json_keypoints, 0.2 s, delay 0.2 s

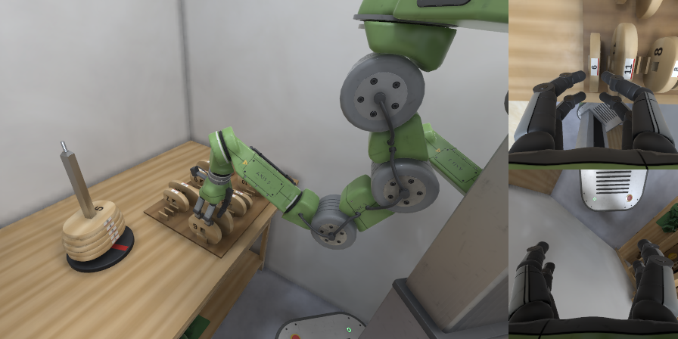R 260 -142 131, 0 0 -100, 0 100 0, 126, tips 18 -74 147, 18 74 147, -18 74 147, -18 -74 147. L 269 470 133, 13 15 -98, 75 -66 0, 22, tips 18 19 146, 18 -19 146, -18 -19 146, -18 18 146. Base. Camera -273 480 637, 82 -20 -53, -19 -98 8
{"right": {"points": [260.4, -141.5, 251.0, 260.3, -214.6, 131.0, 260.4, -68.5, 131.0], "thumb": [18.4, -73.8, 146.7], "index": [18.4, 73.7, 146.7], "middle": [-18.4, 73.7, 146.7], "ring": [-18.4, -73.7, 146.7]}, "left": {"points": [253.3, 451.6, 250.3, 284.6, 456.1, 132.7, 253.3, 483.8, 132.8], "thumb": [18.4, 18.8, 146.4], "index": [18.4, -19.0, 146.2], "middle": [-18.4, -19.3, 146.1], "ring": [-18.4, 18.3, 146.1]}, "base": [0.0, 0.0, 0.000]}

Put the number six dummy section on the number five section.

{"right": {"points": [260.5, -141.6, 251.0, 260.4, -214.6, 130.9, 260.5, -68.5, 131.0]}, "left": {"points": [253.3, 451.5, 240.4, 284.6, 456.2, 122.8, 253.3, 483.8, 123.0], "thumb": [18.4, 18.3, 146.3], "index": [18.4, -18.2, 146.3], "middle": [-18.4, -18.5, 146.0], "ring": [-18.4, 18.4, 146.1]}, "base": [0.0, 0.1, 0.000]}
